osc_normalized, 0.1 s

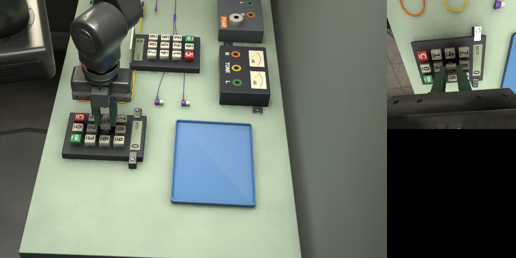R 251 -322 64, 0 0 -100, 96 -27 0, 20. Camera 167 -1155 954, 21 64 -74, 97 -26 5

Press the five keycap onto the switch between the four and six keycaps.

[0.000, 0.000, 0.000, 0.000, 0.000, 0.000, 1.00]
